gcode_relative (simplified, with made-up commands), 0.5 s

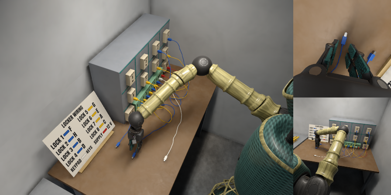R 749 179 62, -2 13 -99, 99 15 0, 32. Base. Camera 295 818 1265, 36 -61 -71, -86 -51 0

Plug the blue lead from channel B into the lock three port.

G91 G1 X1.0 Y-0.4 Z-31.8 A0.2 B-0.4 C0.8 S32.0
